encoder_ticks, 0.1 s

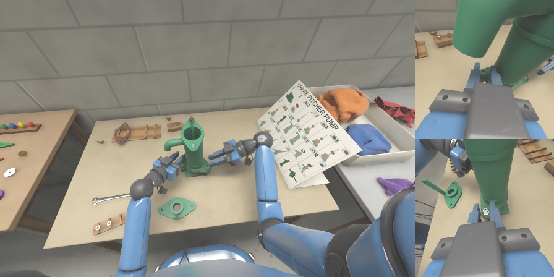R joints 7 10 105 65 -107 -70, 481 -69 99, 0 87 -49, 100 -1 -1, 23. L joints -6 -12 121 36 -49 -37, 525 66 91, 77 -53 -35, -57 -82 0, 23. Torso joints 515. Base. Camera 106 -9 716, 63 -7 -78, -11 -99 0
2127,2163,3239,2792,827,1247,23,1975,1915,3428,2461,1496,1631,23,515,0,0,2048

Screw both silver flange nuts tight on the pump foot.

2124,2184,3196,2809,799,1206,23,1976,1914,3429,2462,1496,1630,23,515,0,0,2048
